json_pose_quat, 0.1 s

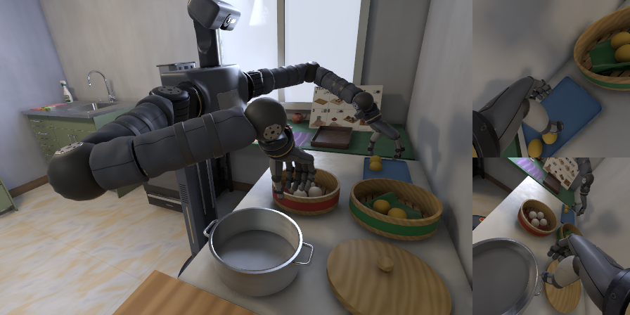R 416 -220 222, 0 0 -100, 8 100 0, 35, tips 15 22 124, 21 72 125, 4 72 125, -12 73 122, -28 74 109. L 581 340 115, -3 1 -100, -99 11 3, 65, tips 15 -6 124, 21 -87 125, 4 -87 126, -13 -88 122, -28 -90 109. Base. Camera 609 -677 521, -54 75 -39, 83 55 -8
{"right": {"position": [0.416, -0.220, 0.222], "rotation": [0.000, -0.040, -0.999, 0.000], "gripper": 0.035, "thumb": [0.015, 0.022, 0.124], "index": [0.021, 0.072, 0.125], "middle": [0.004, 0.072, 0.125], "ring": [-0.012, 0.073, 0.122], "little": [-0.028, 0.074, 0.109]}, "left": {"position": [0.581, 0.340, 0.115], "rotation": [0.010, 0.666, -0.746, -0.012], "gripper": 0.065, "thumb": [0.015, -0.006, 0.124], "index": [0.021, -0.087, 0.125], "middle": [0.004, -0.087, 0.126], "ring": [-0.013, -0.088, 0.122], "little": [-0.028, -0.090, 0.109]}, "base": [0.000, 0.000, 0.000]}

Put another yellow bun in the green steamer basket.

{"right": {"ring": [-0.012, 0.072, 0.122]}, "left": {"position": [0.573, 0.379, 0.109], "rotation": [0.016, 0.656, -0.754, -0.017], "gripper": 0.066, "middle": [0.004, -0.086, 0.126], "little": [-0.027, -0.090, 0.109]}}
